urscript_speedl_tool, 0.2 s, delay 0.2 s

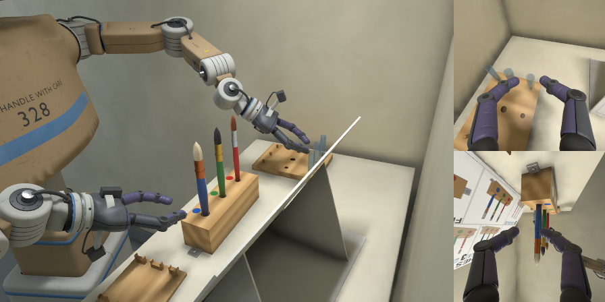R -129 372 496, 75 41 53, -58 0 82, 36, tips 0 -26 146, 0 26 147. L 170 408 780, 80 57 -18, -22 0 -98, 35, tips 0 26 145, 0 -25 146. Base. Camera 509, -3 47 88, 100 7 0

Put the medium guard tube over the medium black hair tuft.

speedl(in_tool([0.000, 0.000, 0.000, 0.00, 0.00, 0.00]), a=5) # right
rq_move(183) # right
set_thumb([0.000, 0.000, 0.000]) # right
set_index([0.000, 0.000, 0.000]) # right
speedl(in_tool([-0.002, 0.003, 0.001, 0.00, 0.00, 0.00]), a=5) # left
rq_move(184) # left
set_thumb([0.000, 0.000, 0.000]) # left
set_index([0.000, 0.000, 0.000]) # left
set_base([0.000, 0.000, 0.00])
